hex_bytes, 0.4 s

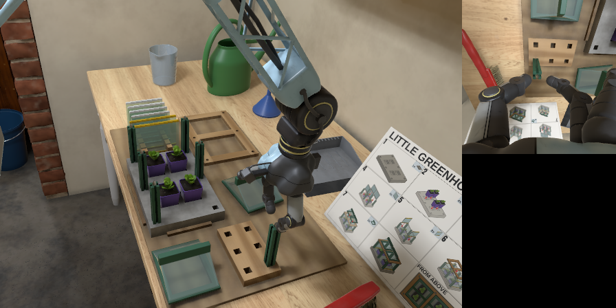R 137 597 637, -4 100 6, -38 -7 92, 28, tips 0 -27 176, 30 124 157, 0 25 178, -30 125 157. Base. Camera 787, 4 57 82, 100 -6 0

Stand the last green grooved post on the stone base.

7EB7DC98F800800800D04800800800800800800800800800800800800800800800
